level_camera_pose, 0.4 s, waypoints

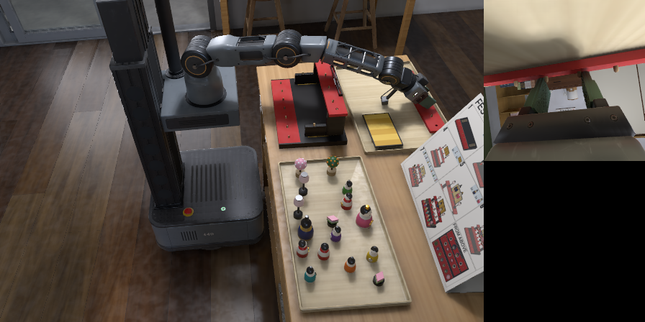R 579 920 1165, 76 64 4, -5 0 100, 55. Base. Camera 962, -4 72 70, 100 6 0
R645730541576564504495500600055 B500500500

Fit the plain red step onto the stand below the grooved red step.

R636720541577564504495500600045
